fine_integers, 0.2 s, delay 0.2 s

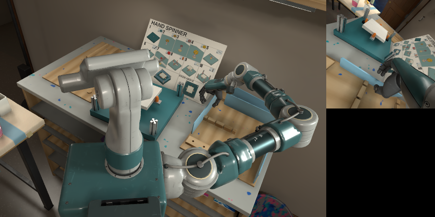R 552 -375 950, 0 0 -100, 62 78 0, 33, tips 15 23 124, 24 71 125, 7 70 125, -10 41 66, -22 39 60. Base. Camera -275 -7 1708, 72 -14 -68, -11 -99 9
55231,-37546,95008,-10299,-29619,-19,3307,1487,2263,12405,2375,7095,12550,677,7045,12537,-975,4064,6553,-2169,3934,5962,0,0,0

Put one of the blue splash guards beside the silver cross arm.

55145,-37076,93257,-10452,-29643,-4,2179,1493,2778,12405,2376,6327,12554,676,6327,12541,-975,4064,6561,-2154,3936,5970,9,11,-1
